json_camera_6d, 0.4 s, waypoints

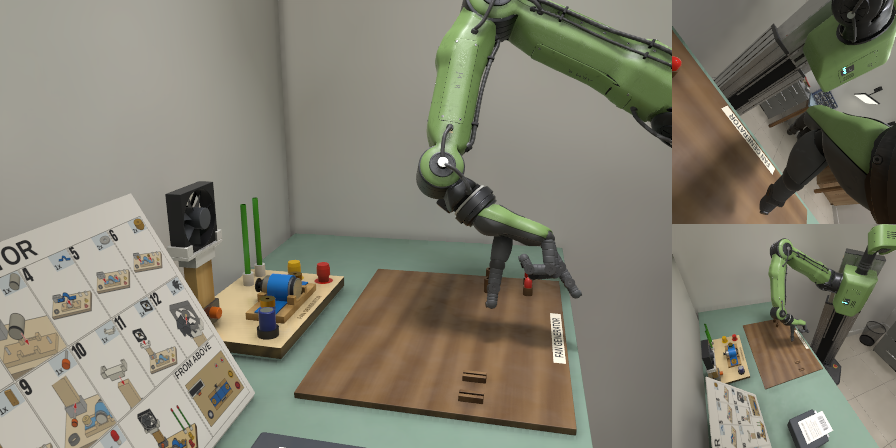R 282 102 895, 12 98 -14, 97 -15 -17, 71, tips 15 -12 123, 15 105 124, 6 44 74, -10 40 66. Base. Camera 428, -3 -96 -27
{"arm": {"position": [0.282, 0.102, 0.895], "rotation": [0.186, 0.113, 0.976, 0.975, -0.146, -0.169], "gripper": 0.071, "thumb": [0.015, -0.012, 0.123], "index": [0.015, 0.105, 0.124], "middle": [0.006, 0.044, 0.074], "ring": [-0.010, 0.040, 0.066]}, "base": [0.000, 0.000, 0.000]}

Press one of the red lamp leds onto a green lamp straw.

{"arm": {"position": [0.282, 0.101, 0.896], "rotation": [0.186, 0.114, 0.976, 0.975, -0.144, -0.169], "gripper": 0.071, "thumb": [0.016, -0.011, 0.123], "index": [0.016, 0.106, 0.124], "middle": [0.006, 0.044, 0.075], "ring": [-0.010, 0.040, 0.066]}, "base": [-0.001, 0.000, -0.157]}
